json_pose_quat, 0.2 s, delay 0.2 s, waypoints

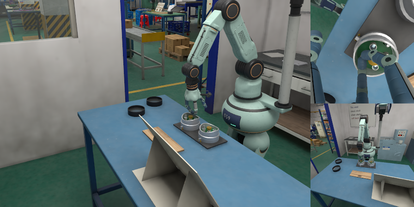R 331 -40 92, -17 -1 -99, 98 12 -17, 51, tips 0 -85 146, 7 2 145, -7 4 146. Base. Camera 1201 1089 749, -44 -81 -39, -88 48 0
{"arm": {"position": [0.331, -0.040, 0.092], "rotation": [0.060, -0.659, -0.747, 0.062], "gripper": 0.051, "thumb": [0.000, -0.085, 0.146], "index": [0.007, 0.002, 0.145], "middle": [-0.007, 0.004, 0.146]}, "base": [0.000, 0.000, 0.000]}

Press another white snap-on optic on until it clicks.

{"arm": {"position": [0.339, -0.056, 0.082], "rotation": [0.033, -0.358, -0.930, 0.079], "gripper": 0.048, "index": [0.005, 0.003, 0.145], "middle": [-0.005, 0.003, 0.145]}}
